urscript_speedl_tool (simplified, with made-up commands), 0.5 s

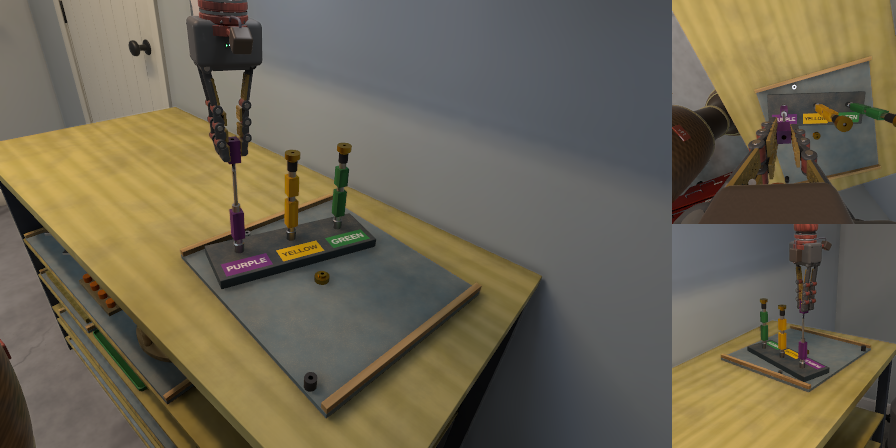R -145 254 603, 0 100 0, 87 0 49, 19. Base. Camera 496, 4 54 84, 100 -8 0

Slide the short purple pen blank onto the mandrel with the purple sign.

speedl(in_tool([0.001, 0.000, 0.020, -0.01, -0.02, 0.00]), a=5)
rq_move(229)
set_base([0.000, 0.000, 0.000])
